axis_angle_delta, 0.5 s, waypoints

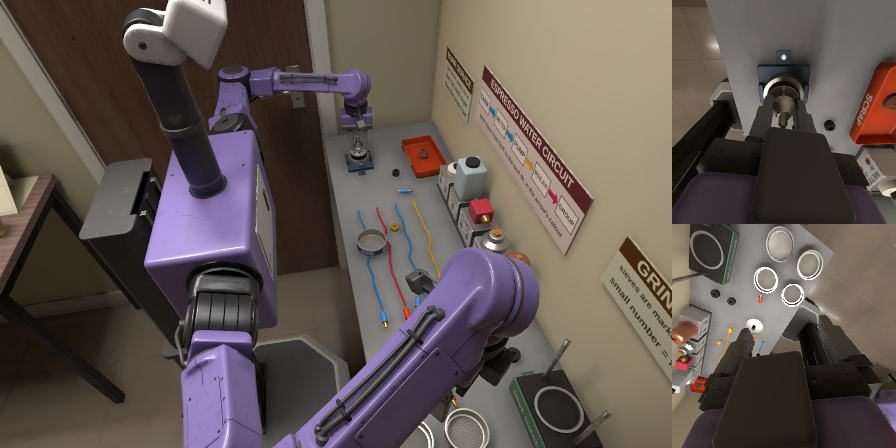R 398 -381 322, 0 0 -100, -77 -64 0, 94. L 380 490 74, 0 1 -100, 99 -16 0, 31. Base. Camera 259 -596 888, 1 68 -73, 99 -11 -9

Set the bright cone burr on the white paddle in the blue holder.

right position: 0.1 0.1 0.0
left position: 0.1 0.0 -0.1; rotation: -0.39 0.74 0.55 0.1; gripper: 4.3
base: 0.0 0.0 -0.1
